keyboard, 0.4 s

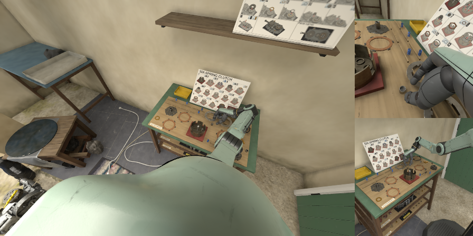R 312 775 532, -36 91 -18, -39 3 92, 9, tips 19 36 149, 21 76 150, 8 52 89, -13 49 80. Base. Camera 834, 0 81 59, 100 0 0

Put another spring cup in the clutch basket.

> a17 f7 s6 z2 thumb -1 -2 0 index 0 2 0
